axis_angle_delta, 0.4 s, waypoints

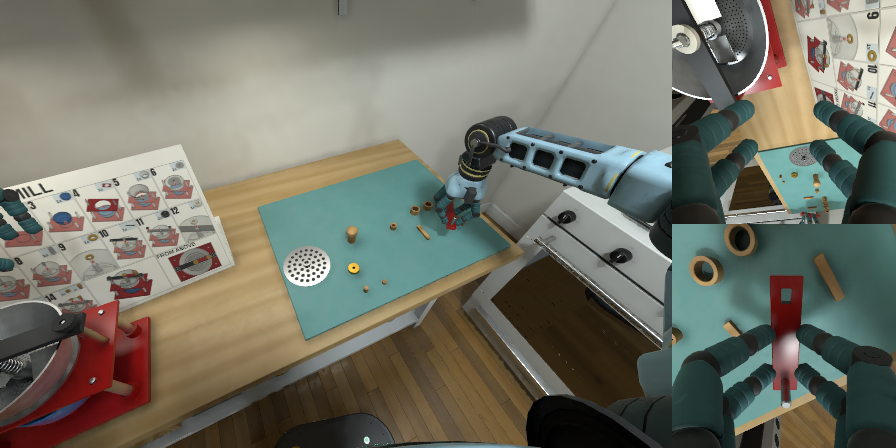R 531 -378 919, 1 1 -100, -33 -94 -1, 15, tips 19 -14 130, 19 17 131, -19 17 131, -19 -15 130. L 406 392 1127, 0 -18 -98, 100 0 0, 45, tips 18 30 131, 19 -31 131, -19 -30 131, -19 30 131. Base. Camera 131 -13 1411, 64 -11 -76, -16 -99 0

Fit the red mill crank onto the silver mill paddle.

right position: -2.9 9.0 8.2; rotation: 0.00 0.00 1.00 22.4; gripper: 0.0; thumb: 0.0 2.9 -1.8; index: 0.0 -4.3 -3.1; middle: 0.0 -4.2 -3.0; ring: 0.0 4.0 -2.9
left position: 0.0 0.0 0.0; rotation: 0.48 -0.11 -0.87 0.3; thumb: 0.1 0.1 0.0; index: 0.0 0.0 0.0; middle: 0.0 0.1 0.0; ring: 0.0 0.0 0.0
base: 0.0 0.0 0.0
